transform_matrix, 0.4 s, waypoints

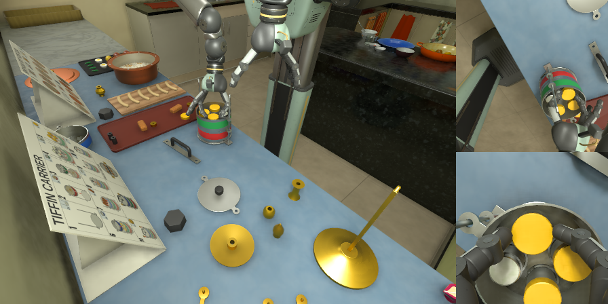R 451 33 978, 28 24 -93, 65 -76 0, 38, tips 0 -28 145, 23 91 138, 0 27 146, -23 90 139. L 449 245 1181, -1 0 -100, 83 -56 0, 126, tips 0 85 139, 23 -84 140, 0 -84 140, -23 -84 140. Base. Camera 937 600 1456, -53 -53 -67, -72 69 2
right matrix: 0.705 0.650 0.283 0.451 0.604 -0.760 0.239 0.033 0.371 0.002 -0.929 0.978; gripper: 0.038; thumb: 0.000 -0.028 0.145; index: 0.023 0.091 0.138; middle: 0.000 0.027 0.146; ring: -0.023 0.090 0.139
left matrix: 0.557 0.831 -0.005 0.449 0.831 -0.557 -0.003 0.245 -0.005 -0.003 -1.000 1.181; gripper: 0.126; thumb: 0.000 0.085 0.139; index: 0.023 -0.084 0.140; middle: 0.000 -0.084 0.140; ring: -0.023 -0.084 0.140
base: 0.000 0.000 0.000

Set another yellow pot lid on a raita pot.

right matrix: 0.705 0.650 0.284 0.451 0.604 -0.760 0.240 0.032 0.372 0.002 -0.928 0.976; gripper: 0.023; thumb: 0.000 -0.025 0.144; middle: 0.000 0.023 0.145
left matrix: 0.557 0.831 -0.005 0.449 0.831 -0.557 -0.004 0.245 -0.006 -0.002 -1.000 1.181; thumb: 0.000 0.086 0.138; index: 0.023 -0.085 0.140
